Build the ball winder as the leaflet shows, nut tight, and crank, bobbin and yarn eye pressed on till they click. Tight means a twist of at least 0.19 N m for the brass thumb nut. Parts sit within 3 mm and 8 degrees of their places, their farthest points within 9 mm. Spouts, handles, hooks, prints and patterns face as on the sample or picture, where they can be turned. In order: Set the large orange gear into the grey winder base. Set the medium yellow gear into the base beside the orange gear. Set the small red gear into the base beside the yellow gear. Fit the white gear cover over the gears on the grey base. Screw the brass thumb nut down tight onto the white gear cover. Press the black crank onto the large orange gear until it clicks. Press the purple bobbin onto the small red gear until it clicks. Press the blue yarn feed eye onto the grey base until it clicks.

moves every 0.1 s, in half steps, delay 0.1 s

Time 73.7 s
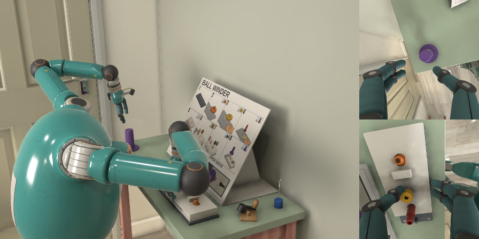C519 R495687592500600500405500468055t500460646i512532646m488532646e506637520 L430660730515595527504527404055t500537645i512465647m488464647e347597712

R468500502t500506499
R470500518t500506499
R478500535
R492500543t500501500e512496545
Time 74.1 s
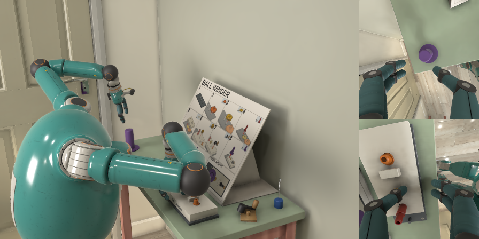C519 R489688593500600499405500469047t500469645i512532646m488532646e506638520 L430660730515595527504527404055t500537645i512465647m488464647e347597712

R506500544t500497501
R519500536t500495501
R525500525t500493501
R532500512t500492501
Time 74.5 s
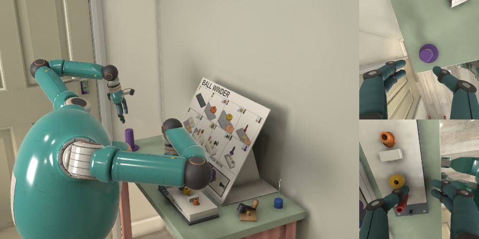C519 R491687601499600500405499468045t500470645i512532646m488532646e508637530 L430661731515595527504527404055t500537645i512465647m488464647e347598712

R536502499t500492501
R532502484t500493501
R523500473
R509498479
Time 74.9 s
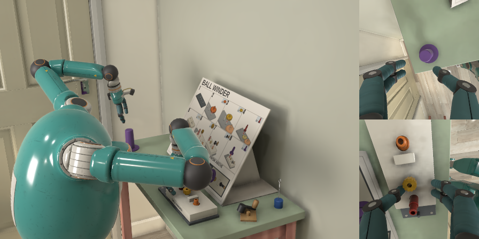C519 R497688599500600500405500468054t500461646i512532646m488532646e508637526 L430661731515595527504527404055t500537645i512465647m488464647e347598712

R503500492t500501500
Rt500503500
Rt500504499
Rt500504499
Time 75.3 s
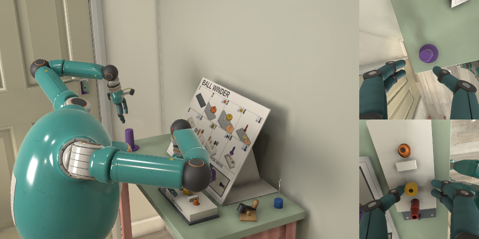C519 R497688598500600500405500468053t500462646i512532646m488532646e507637525 L430661731515595527504527404055t500537645i512465647m488464647e347598712

R512502500t500504499
R521504503t500504500
R502504516
R477502523
